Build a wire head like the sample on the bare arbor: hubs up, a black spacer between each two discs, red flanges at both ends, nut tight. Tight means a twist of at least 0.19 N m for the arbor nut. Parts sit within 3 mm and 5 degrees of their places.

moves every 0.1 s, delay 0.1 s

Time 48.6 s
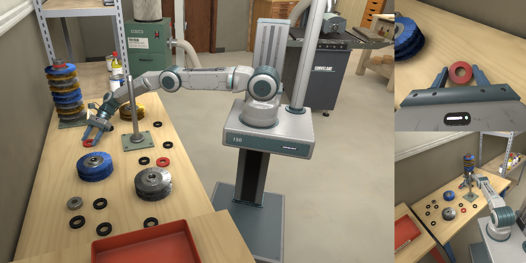C532 R374682517459564434415500553053e474607532

R501496500500500500490
R502488501500500500490
R504474502500499500490
R506458504
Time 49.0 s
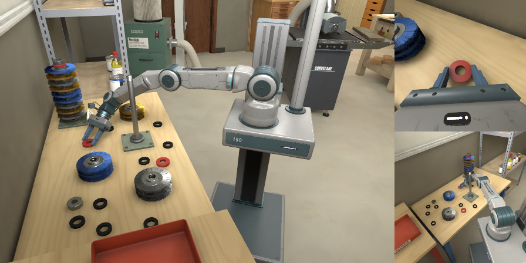C532 R374680517460564434415501553053e474605532

R510446505
R513441506
R515440505
R515441505
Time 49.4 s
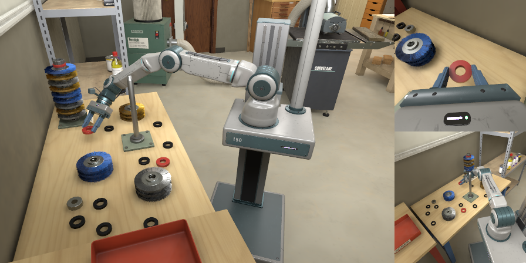C532 R377664518460564434415500552053e476583533

R516441506
R517442506
R519442505501500500500
R521443504501501500500
